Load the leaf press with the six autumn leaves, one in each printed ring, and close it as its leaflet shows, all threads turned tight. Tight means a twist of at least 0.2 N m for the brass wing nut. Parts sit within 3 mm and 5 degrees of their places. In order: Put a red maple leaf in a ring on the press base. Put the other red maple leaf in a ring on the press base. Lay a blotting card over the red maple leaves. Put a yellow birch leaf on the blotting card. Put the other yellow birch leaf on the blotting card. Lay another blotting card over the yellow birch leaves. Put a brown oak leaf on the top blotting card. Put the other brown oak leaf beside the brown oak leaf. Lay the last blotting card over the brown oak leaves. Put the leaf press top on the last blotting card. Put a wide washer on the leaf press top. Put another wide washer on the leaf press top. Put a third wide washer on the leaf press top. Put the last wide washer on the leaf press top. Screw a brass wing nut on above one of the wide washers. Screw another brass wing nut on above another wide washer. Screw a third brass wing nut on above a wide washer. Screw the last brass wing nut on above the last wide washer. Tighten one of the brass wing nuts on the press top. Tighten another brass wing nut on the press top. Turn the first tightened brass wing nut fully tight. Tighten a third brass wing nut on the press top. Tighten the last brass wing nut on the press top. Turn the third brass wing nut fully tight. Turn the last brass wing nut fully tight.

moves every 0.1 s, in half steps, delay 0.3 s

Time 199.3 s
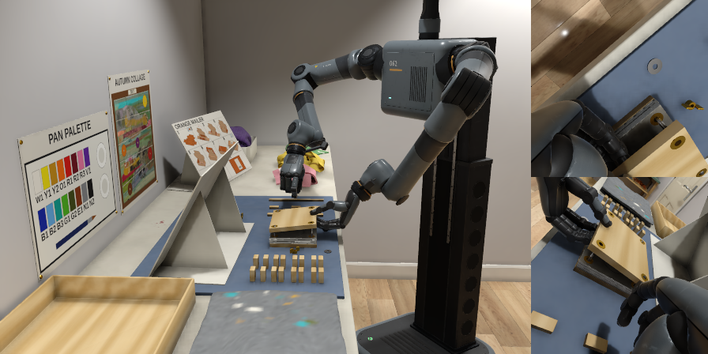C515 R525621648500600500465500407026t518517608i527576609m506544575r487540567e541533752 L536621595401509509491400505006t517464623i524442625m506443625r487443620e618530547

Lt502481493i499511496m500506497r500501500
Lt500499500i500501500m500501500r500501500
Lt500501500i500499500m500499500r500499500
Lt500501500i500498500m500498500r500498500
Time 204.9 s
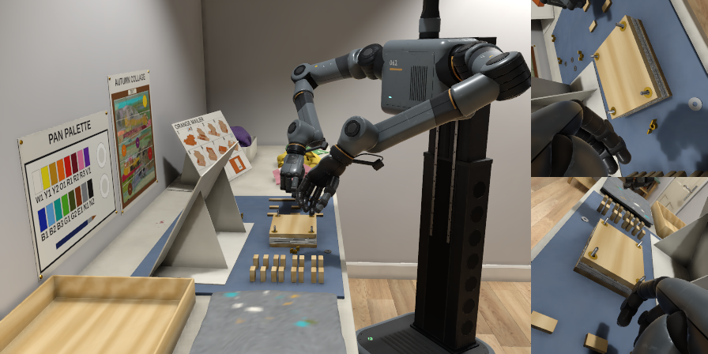C515 R525621648500600500465500407026t518517608i527576609m506544575r487540567e541533752 L531602556468580449555472421020t517472623i525435625m506435625r486435621e637519540

L485498455539466490500
L486500456541464489500
L486500456539464487500
L488500458538466489500
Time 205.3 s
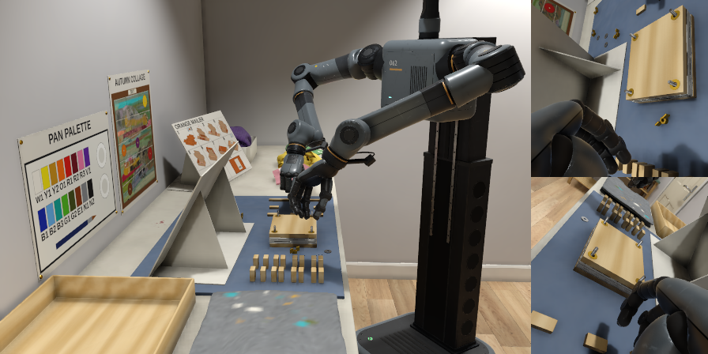C515 R525621648500600500465500407026t518517608i527576609m506544575r487540567e541533752 L528602546485594468573489433020t517472623i525435625m506435625r486435621e632517541

L490502464535470491500
L492502472526476494500
L496502483515486495500
L498500491506494498500
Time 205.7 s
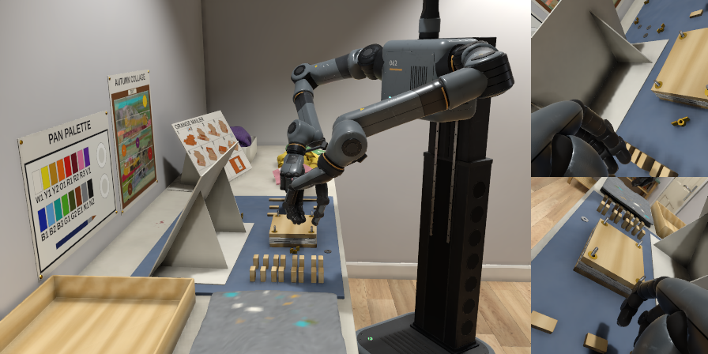C515 R525621648500600500465500407026t518517608i527576609m506544575r487540567e541533752 L526602539497599490586498449020t517472623i525435625m506435625r486435621e629520542

hold
hold
hold
Lt500501501i500498501m500501499
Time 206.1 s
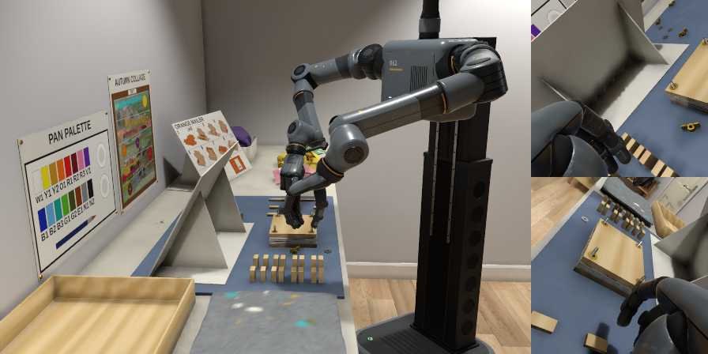C515 R525621648500600500465500407026t518517608i527576609m506544575r487540567e541533752 L525603536500600500590500457020t517472623i525435625m506435625r486435621e626523543

Lt500509502i501488502m500508494r500504498
Lt499524502i502474502m500518477r501517485
Lt500533499i503467499m500520462r501524468
Lt500532497i503472497m500512464r501519453
Lm500504476r500508463
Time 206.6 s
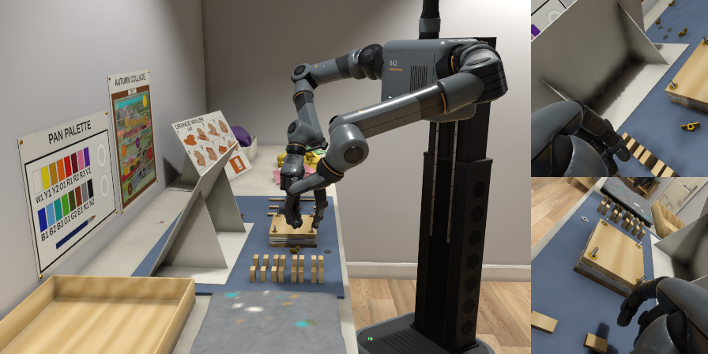C515 R525621648500600500465500407026t518517608i527576609m506544575r487540567e541533752 L525603536500600500590500457031t517481625i526423627m506444617r486441616e626523543

Lm500501489r500501483
Lm500501494r500500494
Lm500499496r500499497
Lr500499497
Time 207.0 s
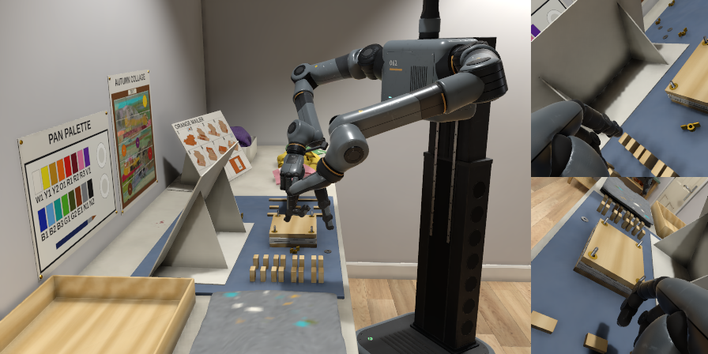C515 R525621648500600500465500407026t518517608i527576609m506544575r487540567e541533752 L525603536500600500590500457068t517512622i529397625m506457579r487460570e626523543

Lm500499499
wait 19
R508486501500486500500
R521472503500472500500
R534464503500460500500
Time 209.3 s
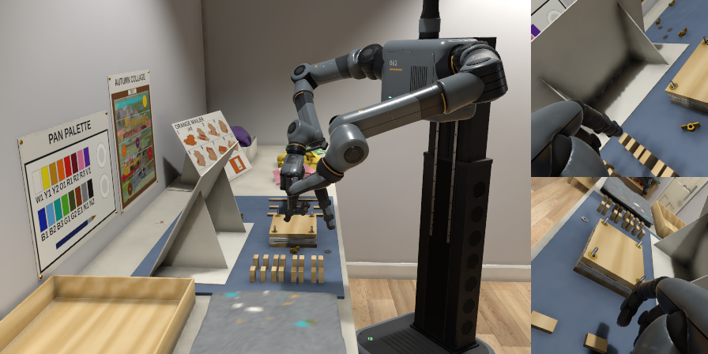C515 R525621648500600500465500407026t518517608i527576609m506544575r487540567e541533752 L525603536500600500590500457070t517513622i529397625m506456575r487460567e626523543

R544464505502456499500
R541474505502460499500
R532488504500470500500
R518496503500484500500
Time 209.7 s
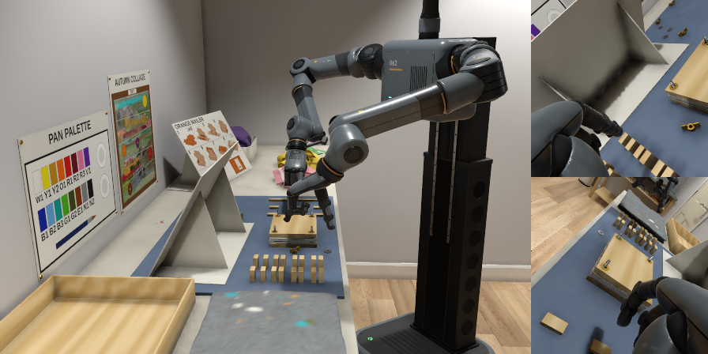C515 R530616649499600500486500401026t518517608i527576609m506544575r487540567e539523751 L525603536500600500590500457070t517513622i529397625m506456575r487460567e626523543

hold
hold
hold
hold
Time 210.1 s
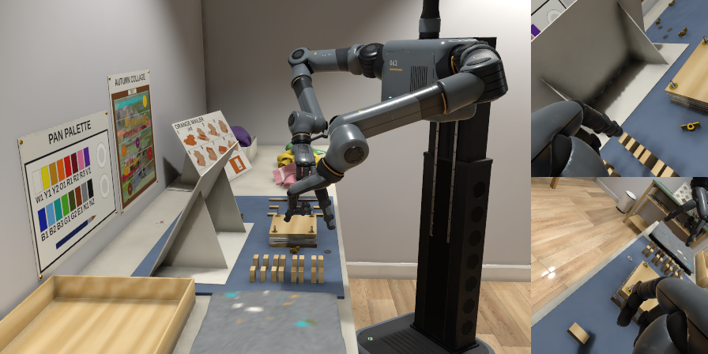C515 R536613650499600500504500400026t518517608i527576609m506544575r487540567e538518750 L525603536500600500590500457070t517513622i529397625m506456575r487460567e626523543

B500500505
B500500517
B500500533
L503500497 B500500548
R503500495 L506500495 B500500560
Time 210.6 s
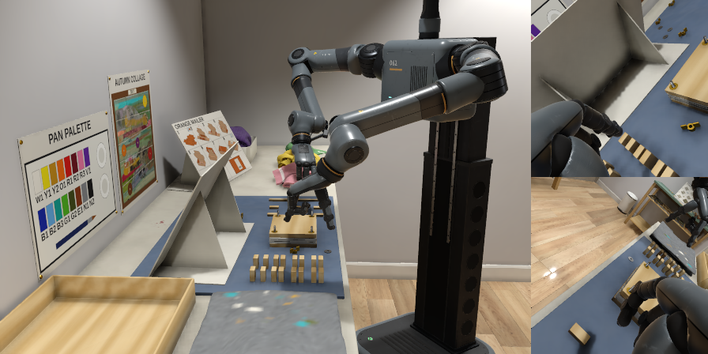C515 R536613649499600500505500400026t518517608i527576609m506544575r487540567e537518748 L526603535500600500591500458070t517513622i529397625m506456575r487460567e628523543

B500500568
B500500572
B500500573
B500500571
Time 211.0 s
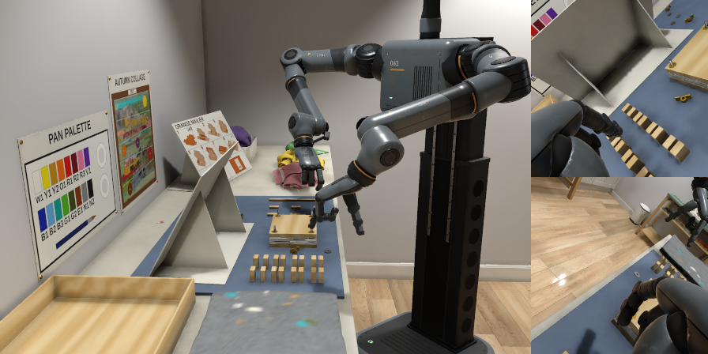C515 R539613636499600500517500401026t518517608i527576609m506544575r487540567e529518736 L544602522500600500595500469070t517513622i529397625m506456575r487460567e643523542

L500500500 B500500565
B500500556
B500500544
L497498503 B500500530
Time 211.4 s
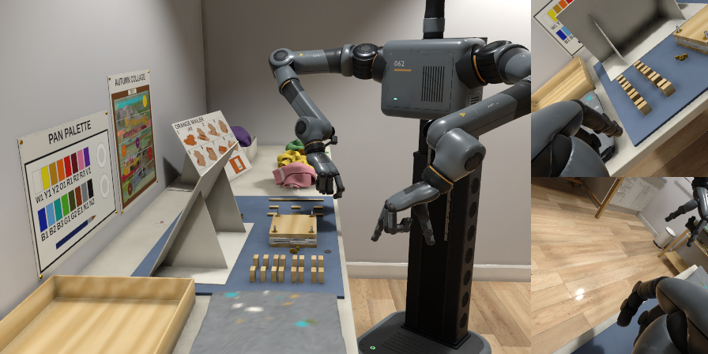C515 R550613614499600500538500407026t518517608i527576609m506544575r487540567e517518710 L578602504500600500600500490070t517513622i529397625m506456575r487460567e671523545

R497500503 L495498504 B500500514
R495500504 L493498504500500500500 B503500498
B509500481
B518499465
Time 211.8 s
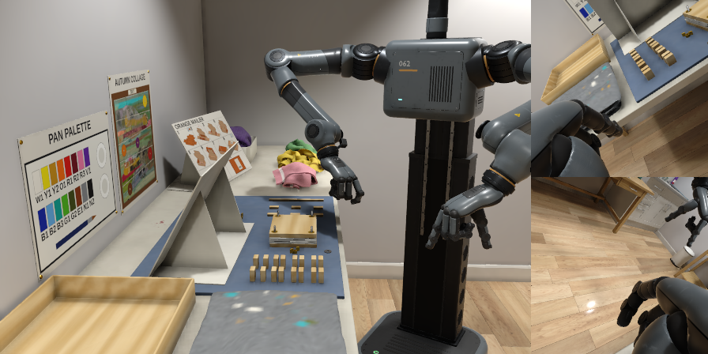C515 R559613602499600500550500414026t518517608i527576609m506544575r487540567e513518692 L602603496500600500600500504070t517513622i529397625m506456575r487460567e688523550

R496502498 L495504497 B526499451
L492504497 B532498441
R494502500 B536498433
L497500503 B539497428
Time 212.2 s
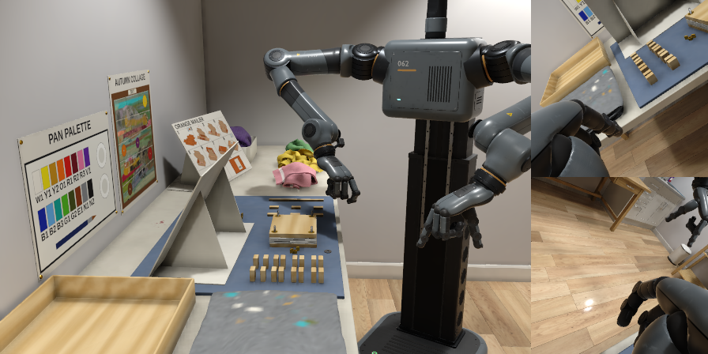C515 R552613604499600499545500411026t518517608i527576609m506544575r487540567e511518697 L588602496499600500600501498070t517513622i529397625m506456575r487460567e673523541

L498498504 B540497429
B538498433
B534498441
B529499449
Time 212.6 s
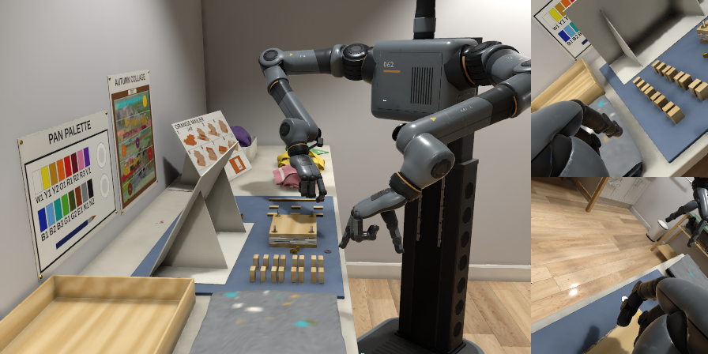C515 R529613612499600500526500403026t518517608i527576609m506544575r487540567e509518712 L542603498500600500598500478070t517513622i529397625m506456575r487460567e634523525

R506498500500500500500 B522499460
L506496500 B513499476
L507496499
R504496499 L510496497
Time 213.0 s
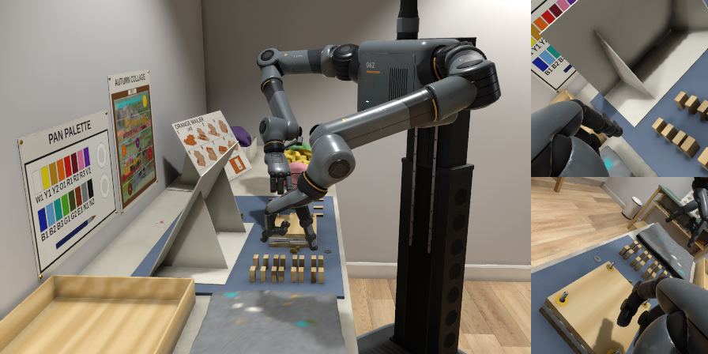C515 R511613621500600500509500400026t518517608i527576609m506544575r487540567e509518723 L505603508500600500592500461070t517513622i529397625m506456575r487460567e604523519

hold
L502500499
hold
hold
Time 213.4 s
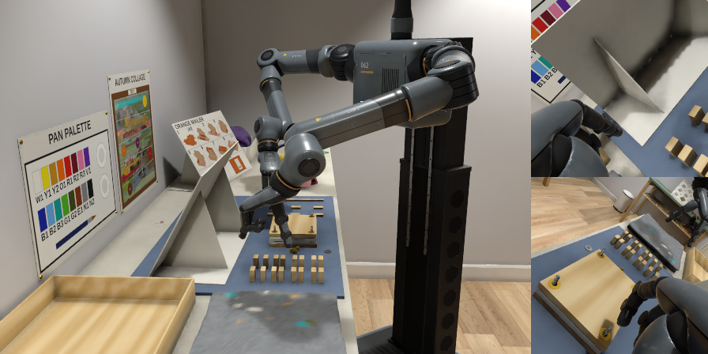C515 R509613623500600500506500400026t518517608i527576609m506544575r487540567e509518724 L500602510500600500591500459070t517513622i529397625m506456575r487460567e601523518

hold
R503500500
hold
hold
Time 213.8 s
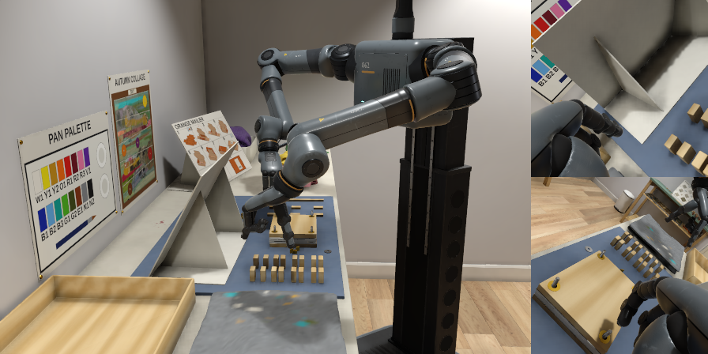C515 R509613623500600500506500400026t518517608i527576609m506544575r487540567e509518723 L500603509500600500591500459070t517513622i529397625m506456575r487460567e601523518

hold
hold
hold
hold
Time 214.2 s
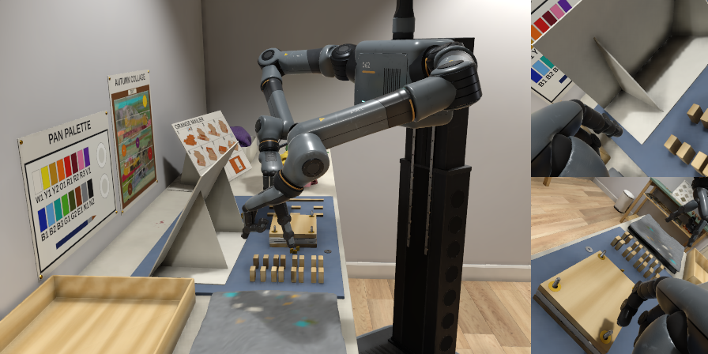C515 R509613623499600500506500400026t518517608i527576609m506544575r487540567e509518724 L500602509500600500591500459070t517513622i529397625m506456575r487460567e601523518

hold
hold
hold
hold
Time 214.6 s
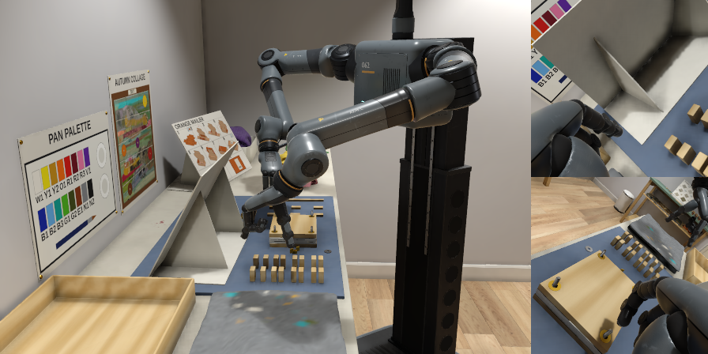C515 R509613623500600500506500400026t518517608i527576609m506544575r487540567e509518724 L500602509500600500591500459070t517513622i529397625m506456575r487460567e601523518

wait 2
R488502513500508500500t500505500i500496500
R474504528500518500500i500495500
R464508538500530500500
R460510539500536500500t500503500i500495500
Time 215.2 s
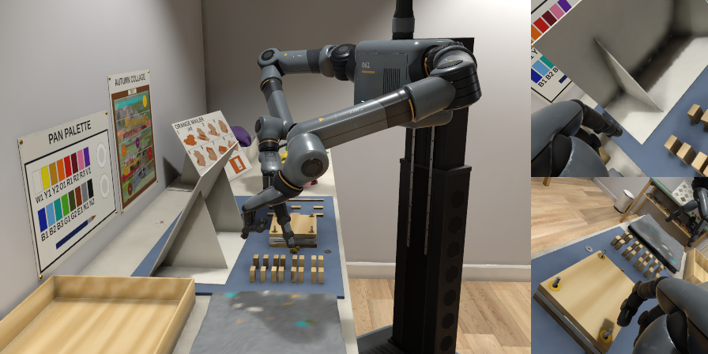C515 R508613624499600500504500400025t518518608i527575609m506544575r487540567e510518724 L500603509500600500591500459070t517513622i529397625m506456575r487460567e601523518

R457514539500538500500
R457516536500538500500
R456518535500538500500t500498500
R455520533498540501500t500500499i500497499m500500499r500500498
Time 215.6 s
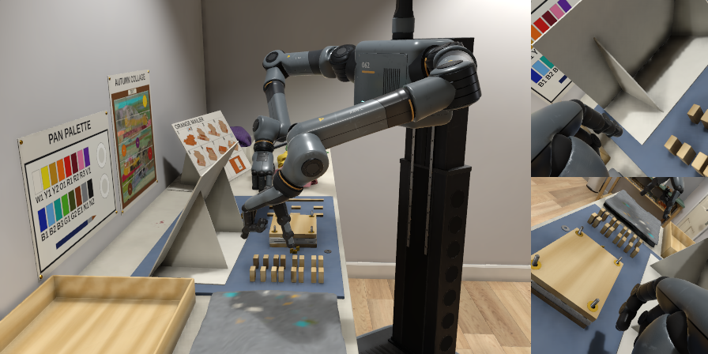C515 R501615631500600500483500401018t518522608i526570609m506544575r487540567e514520730 L500602510500600500591500459070t517513622i529397625m506456575r487460567e601523518

R454520532498540501500t499500500i500501500m500500501r500500499
R455520531500538500500i500499500m500500501r500500501
R455520531500538500500t500502500i500501500m500500501r500500501
R452520530501538502500
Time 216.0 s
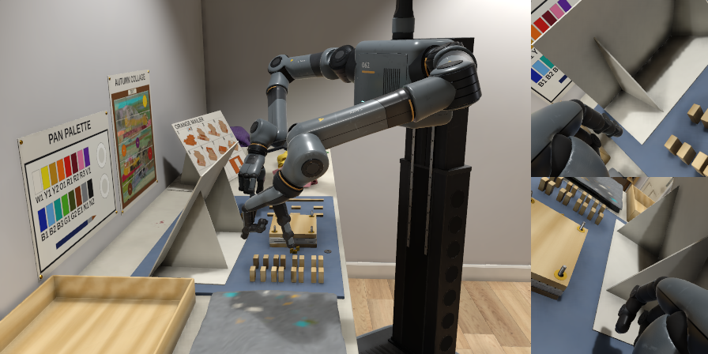C515 R491619638500600500455500411016t518522607i526567608m506544574r487540566e519524735 L500603509500600500591500459070t517513622i529397625m506456575r487460567e601523518

R454520529500538503500i500501500
R454520526498538501500
R451520526500540500500
R450518524500538500500
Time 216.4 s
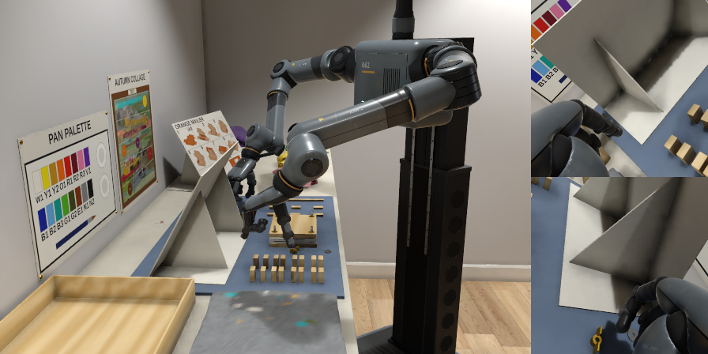C515 R480624645500600500429500430015t517525607i526568608m506544575r487540567e522530737 L500603509500600500591500459070t517513622i529397625m506456575r487460567e601523518

R450518522501538502500e494522487
R452514517501536502500
R459508511500528500500
R468504506498522501500
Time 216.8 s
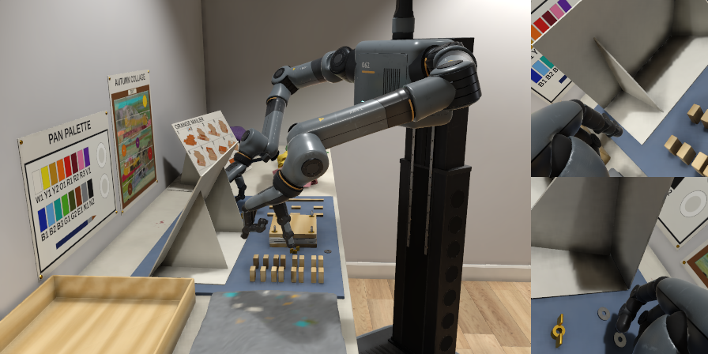C515 R470628650501600500413500450015t518525607i526568609m506544575r487540567e522535736 L500602510500600500591500459070t517513622i529397625m506456575r487460567e601523518

R483502501
R496500501501504502500
hold
hold
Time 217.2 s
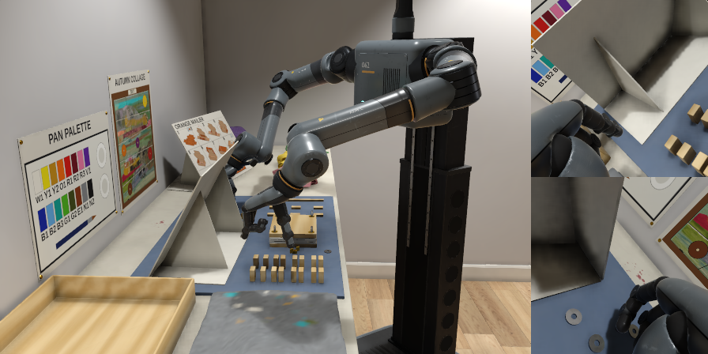C515 R462630652500600499405500468015t518525607i526568609m506544575r487540567e520539733 L500603509500600500591500459070t517513622i529397625m506456575r487460567e601523518

hold
hold
hold
hold
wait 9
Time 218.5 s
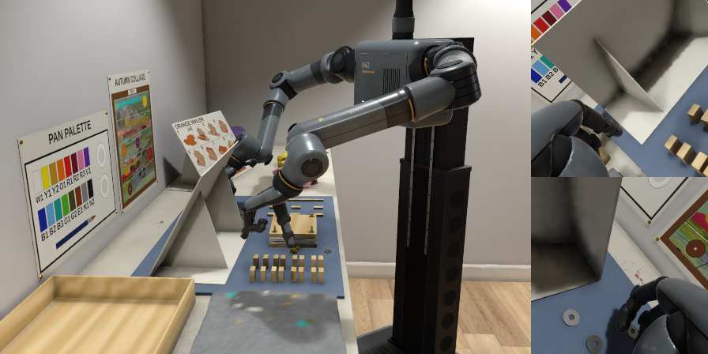C515 R462630652500600500405500469015t518525607i526568609m506544575r487540567e520539733 L500602509500600500591500459070t517513622i529397625m506456575r487460567e601523518

hold
R500500500
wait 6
R498516488
R497532479
R499538480
R499532490
R500518497
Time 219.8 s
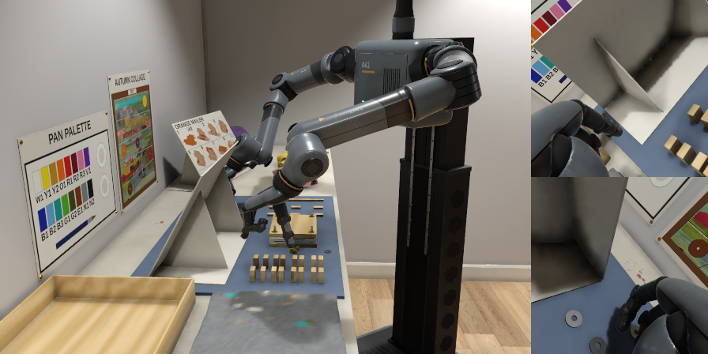C515 R462632651500600500405500469015t518525607i526568609m506544575r487540567e520540732 L500602510500600500591500459070t517513622i529397625m506456575r487460567e601523518

hold
hold
hold
hold
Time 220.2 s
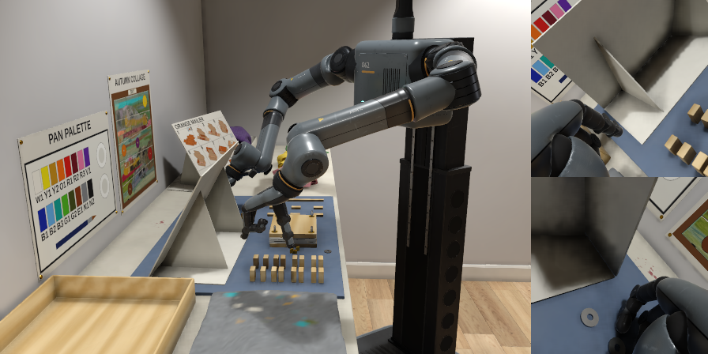C515 R462637649500600500405500469015t518525607i526568609m506544575r487540567e520546729 L500602509500600500591500459070t517513622i529397625m506456575r487460567e601523518

R500504500
R500506500i500500501
hold
R500508500t500500501
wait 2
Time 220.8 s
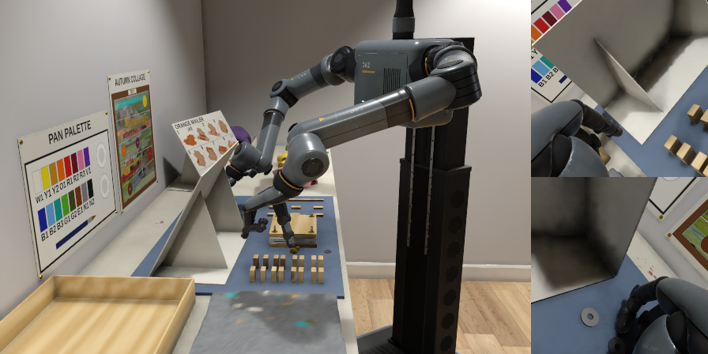C515 R462637649500600500405500469015t518525607i526568608m506544575r487540567e520546728 L500602510500600500591500459070t517513622i529397625m506456575r487460567e601523518

Rt499500501
hold
Ri500501501
hold
hold
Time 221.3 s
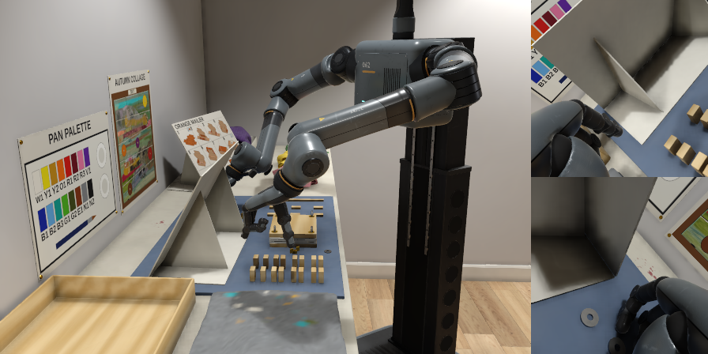C515 R462637649500600500405500469015t517525607i526568609m506544575r487540567e520546728 L500602510500600500591500459070t517513622i529397625m506456575r487460567e601523518

hold
hold
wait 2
Rt499499502
hold
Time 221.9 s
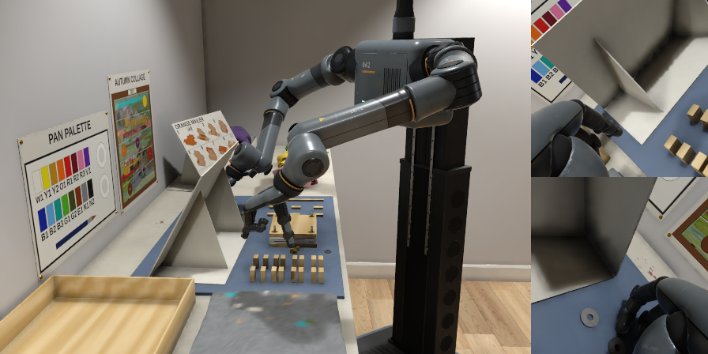C515 R462637649500600500405500469015t517525607i526568609m506544575r487540567e520546728 L500602510500600500591500459070t517513622i529397625m506456575r487460567e601523518

Ri500502502
Rt500500501i500500501 Lt500495501i500501500
R500508503t500505500i499495500 L509500513500496500500t500488502i499506501
L523500533499488498500t500484499i499510500
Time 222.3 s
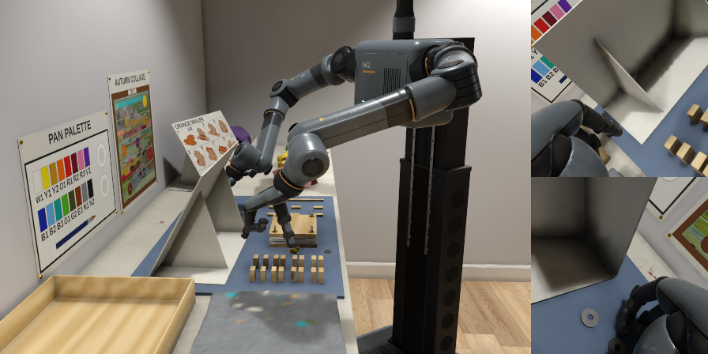C515 R462637648500600500405500469015t517525607i526568609m506544575r487540567e520546728 L500602509500600500591500459070t517513622i529397625m506456575r487460567e601523518

R498508504i499495500 L540506553499482498500t500486495i499509499
Ri499495500 L552514566500476500500t501488490
Ri499495500 L558524571500476500500t501488486i500506493
Rt500502500i499495500 L554526572500476500500t500489489i499510486
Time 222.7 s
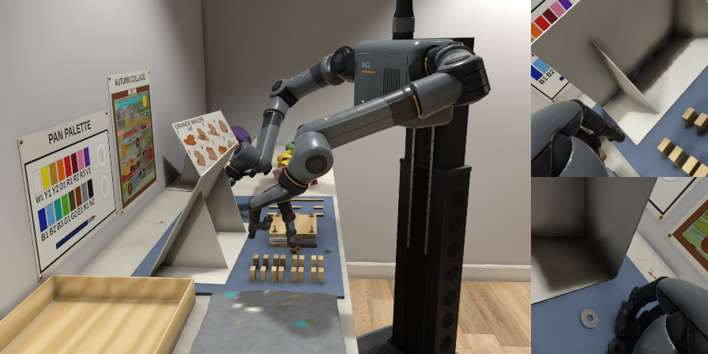C515 R461637648500600500405500469010t517528607i526564609m506544575r487540567e520546728 L505603516500600500594500466048t517496622i528409626m506456575r487460567e607519516

Rt500503500i499495500e500502500 L554532572502476499500t500489493i500511485e560538496
Ri500495500 L557536573502474499500t499490498i499510490e562560499
Rt500499500i500499500 L558538571500472500500t500495499i499510496
R503508503t501501499i500498498m500500499r500500499 L558540574498472501500t500497500i499508499
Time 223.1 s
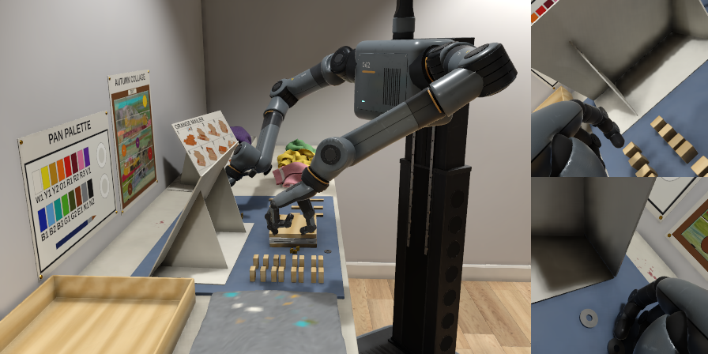C515 R461637649500600499405499469005t517530607i525559609m506544575r487540567e520546728 L517608532500600500599500483027t517482608i527421613m506456575r487460567e619518515

Rt501503499i500497498m500500497r500500497 L558544574500472500500
L557544573500472500500
Rm500500497r500500497 L554546570500474500500i500501500
Ri499496499m500500497r500500497 L552548566500474500500t500502500i500502500r500500499
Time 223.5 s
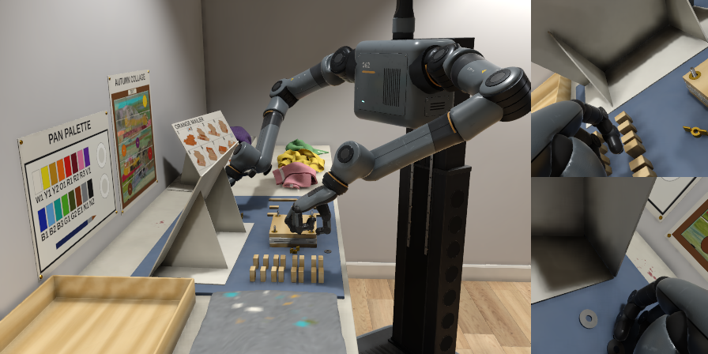C515 R461637649500600500405499469005t517530607i525559608m506544574r487540566e520546728 L530616548500600500600500503017t517476608i526431609m506456575r487460567e630531517

R503504503 L545544559499478498500t500501500i500501500r500501500
R503494503t500503499m500500497r500500497 L535536547499482498500t500500499i500501500r500500499e507544518
R505480503502498499500 L523524530500488500500t500498500i500499500r500500501
R513460502500494500500t501504499i500495498m500500497r500501498 L512512514
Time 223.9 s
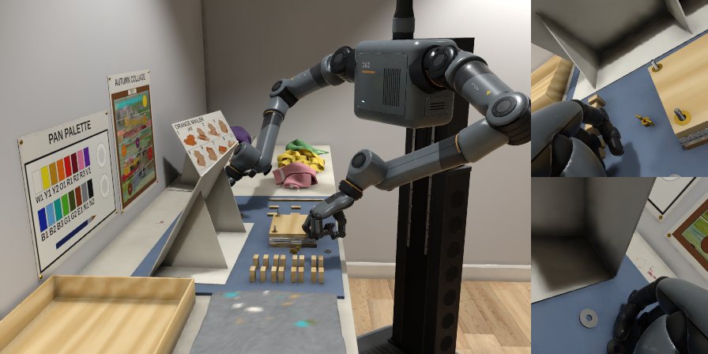C515 R461637649500600500405500469005t517530607i525559609m506544571r487540562e520546728 L540625561500600501598500520016t517477608i526432609m506456575r487460567e635542520

R534450497500486500500
R564450492500474500500m500500497r500501498e509448532
R585454485500466500500 Lr500500499
R592462472500464500500
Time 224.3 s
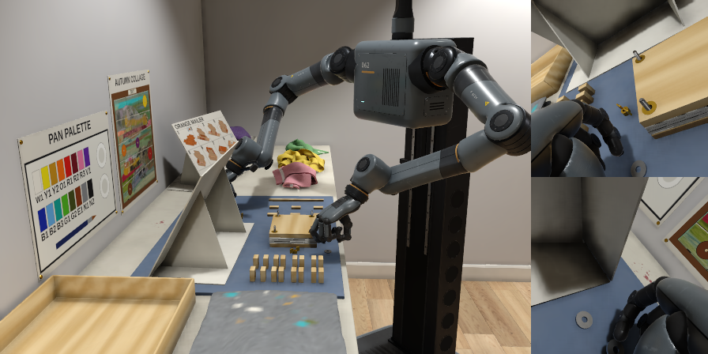C515 R463632649500600500406500466005t517530608i525558609m506544568r487541560e520543731 L544629566500600500596500527015t517476608i526432609m506456575r487460567e636548523

R591472459502464499500
R588476449500462497500
R585482443500462497500
R586488440500464500500
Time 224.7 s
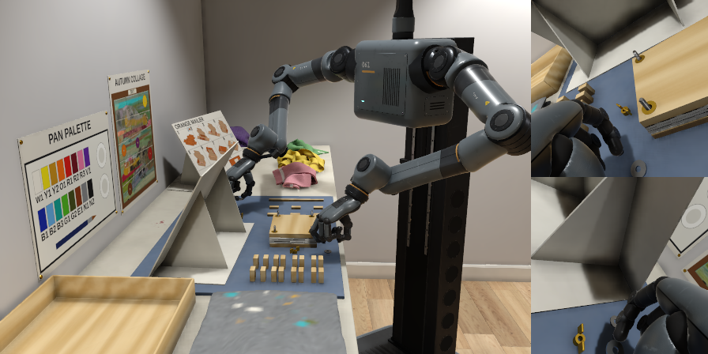C515 R484622644499600500419499441005t517530608i525558609m506544565r487542558e522533737 L544629566500600500596500527015t517475608i526432609m506456575r487460566e636548523

R586490437500464500500e483520477
R585494436500464497500e477520470
R582494436499464498500
R585498436499464498500
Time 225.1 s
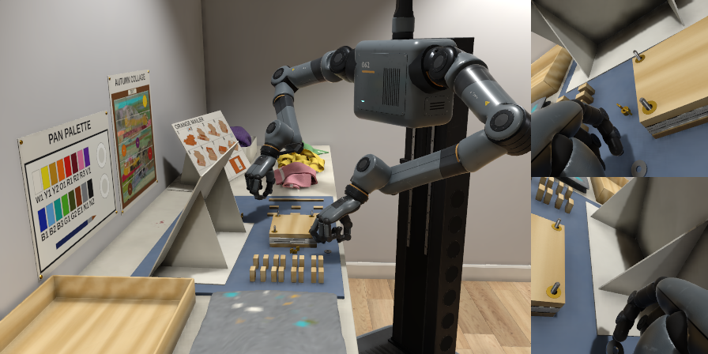C515 R502619631499600500438500421005t517530608i525558609m506544565r487542558e520536734 L544629566500600500596500527015t517475608i526432609m506456575r487460566e636548523

R586500440500464500500
R586500447500464500500
R578500459500468500500
R564500474500476497500
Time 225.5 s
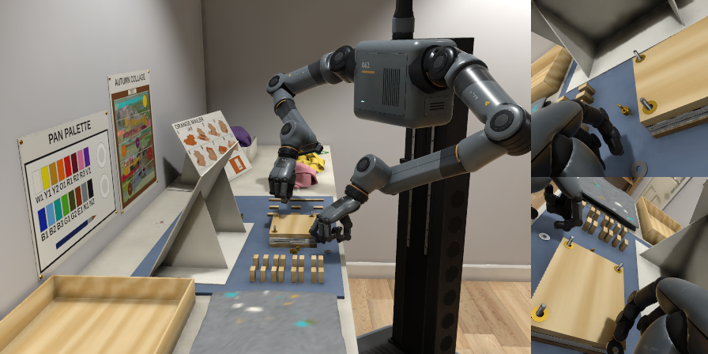C515 R518618619500600500459500409005t517530608i525558609m506544565r487542558e517541728 L544629566500600500596500527015t517475608i526432609m506456575r487460566e636548523

R544500486500484497500e492506481
R520500496e495500491
Re499500498
hold
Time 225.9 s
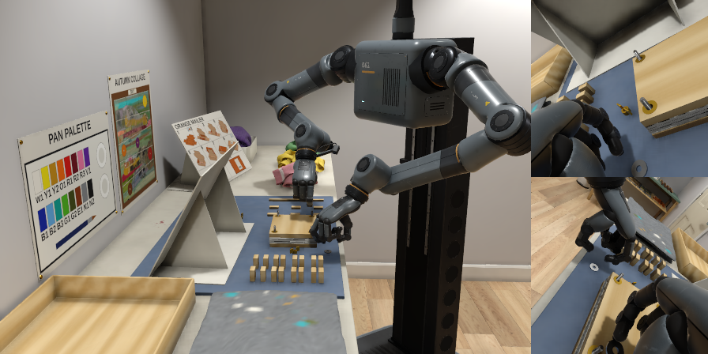C515 R535618611500600500480500402005t517530608i525558609m506544565r487542558e514547720 L544629566500600500596500527015t517475608i526432609m506456575r487460566e636548523

hold
R495506497 L491518505
R491512492 L484536509
R494516492 L487540506
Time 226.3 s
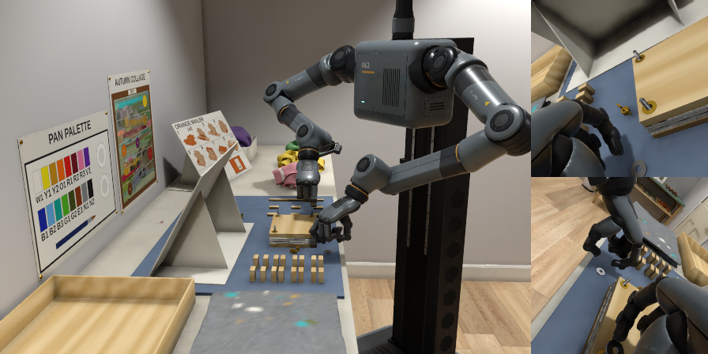C515 R535618611500600500480500402005t517530608i525558609m506544565r487542558e514547719 L544629566500600500596500527015t517475608i526432609m506456575r487460566e636548523

R497514497 L494532502498500501500
R500512500 L498518501
R501510502
R500514500
